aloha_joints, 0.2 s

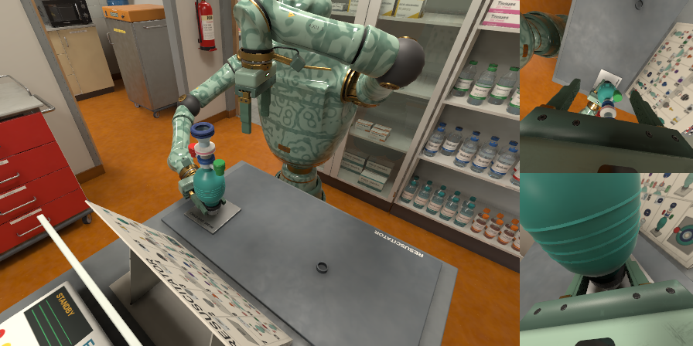R joints 66 29 -80 77 -50 36 -93, 560 17 53, 16 94 -31, 98 -17 -1, 56. L joints 129 27 -93 86 161 -128 31, 491 129 354, 0 0 -100, 97 25 0, 90. Torso joints 289. Base. Camera 925 489 625, -62 -49 -61, -63 77 2
[2.253, 0.480, -1.622, 1.509, 2.815, -2.231, 0.540, 0.82, 1.158, 0.506, -1.399, 1.343, -0.872, 0.625, -1.630, 0.51, 0.289, 0.000, 0.000, 0.000]

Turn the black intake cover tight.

[2.253, 0.480, -1.622, 1.510, 2.815, -2.230, 0.540, 0.82, 1.168, 0.500, -1.397, 1.325, -0.873, 0.670, -1.654, 0.43, 0.289, 0.000, 0.000, 0.000]
